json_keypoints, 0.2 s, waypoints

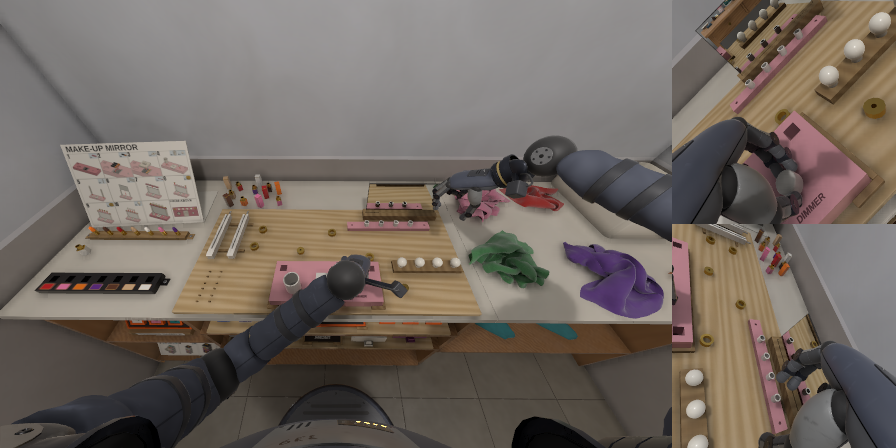R 558 -306 1034, 0 0 -100, 64 77 0, 54, tips 15 13 124, 23 82 126, 6 81 125, -10 41 66, -21 39 59. L 428 -69 872, -2 -4 -100, -96 26 1, 19, tips 15 -30 124, 24 -63 125, 6 -65 125, -10 -43 56, -22 -42 51. Base. Head 0 48. Camera 129 -1 1455, 67 0 -74, 0 -100 0
{"right": {"points": [558.2, -306.9, 1154.3, 534.6, -334.6, 1034.1, 582.2, -278.0, 1034.5], "thumb": [14.9, 12.6, 124.2], "index": [23.4, 81.6, 125.6], "middle": [6.3, 81.3, 125.3], "ring": [-9.5, 40.6, 65.9], "little": [-21.2, 38.7, 59.3]}, "left": {"points": [430.8, -63.7, 991.5, 409.0, -63.4, 871.9, 446.6, -73.7, 871.4], "thumb": [14.8, -29.8, 124.0], "index": [24.1, -63.0, 125.3], "middle": [6.3, -64.6, 125.1], "ring": [-10.4, -43.1, 55.7], "little": [-22.1, -41.9, 50.9]}, "base": [0.0, 0.0, 0.000], "head": [0.001, 0.837]}

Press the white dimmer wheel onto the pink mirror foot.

{"right": {"points": [558.0, -306.9, 1154.6, 534.5, -334.7, 1034.5, 581.9, -278.2, 1034.8], "thumb": [15.0, 12.6, 124.2], "middle": [6.3, 81.7, 125.3], "ring": [-9.6, 40.7, 66.0], "little": [-21.5, 39.5, 58.5]}, "left": {"points": [430.9, -63.2, 991.6, 416.7, -64.9, 871.9, 439.4, -71.1, 871.6], "thumb": [15.4, -37.8, 122.0], "index": [23.0, -58.9, 124.3], "middle": [6.2, -59.9, 123.2], "ring": [-10.2, -42.7, 55.9], "little": [-21.5, -41.7, 51.0]}, "base": [0.3, 0.0, 0.001]}
